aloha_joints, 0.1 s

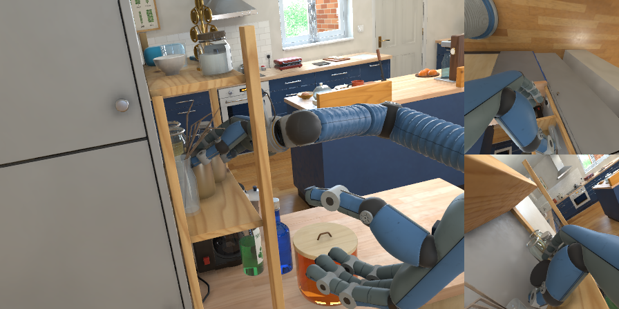R joints -40 95 -123 120 -151 -92 154, 655 -738 125, 90 -23 -37, -25 -97 0, 62, tips 27 15 198, 27 134 200, 11 70 120, -19 64 107. L joints 154 17 56 123 81 13 73, 552 -182 148, 56 -82 5, 1 6 100, 104, tips 27 -10 198, 37 -140 200, 7 -140 200, -22 -142 194. Torso joints 304. Camera 761 302 480, -17 -92 -34, -96 23 -13
[2.686, 0.304, 0.985, 2.144, 1.416, 0.225, 1.274, 0.68, 0.027, -0.010, 0.198, 0.037, -0.140, 0.200, 0.007, -0.140, 0.200, -0.022, -0.142, 0.194, -0.691, 1.654, -2.154, 2.100, -2.641, -1.609, 2.689, 0.40, 0.027, 0.015, 0.198, 0.027, 0.134, 0.200, 0.011, 0.070, 0.120, -0.019, 0.064, 0.107, 0.304]

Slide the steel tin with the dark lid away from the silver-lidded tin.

[2.687, 0.302, 0.984, 2.142, 1.421, 0.224, 1.270, 0.68, 0.027, -0.010, 0.198, 0.037, -0.140, 0.200, 0.007, -0.141, 0.199, -0.022, -0.141, 0.194, -0.699, 1.654, -2.154, 2.096, -2.641, -1.601, 2.695, 0.40, 0.027, 0.014, 0.198, 0.027, 0.135, 0.200, 0.010, 0.070, 0.120, -0.019, 0.065, 0.106, 0.304]
